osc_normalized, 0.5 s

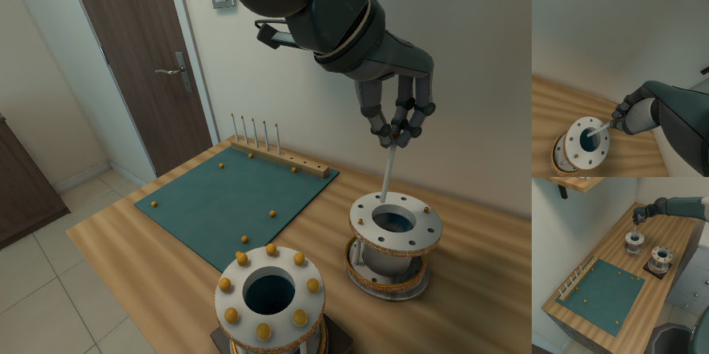R 702 -200 255, 13 -5 -99, 94 -31 14, 0, tips 15 41 124, 21 56 125, 4 53 126. Base. Camera 403 -362 425, 44 70 -57, 79 -61 -13

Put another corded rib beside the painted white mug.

[0.184, 0.154, -0.084, -0.065, 0.047, 0.143, 1.00, 0.000, 0.000, 0.000, 0.000, 0.000, 0.000, 0.000, 0.000, 0.000, 0.000, 0.000, 0.000]
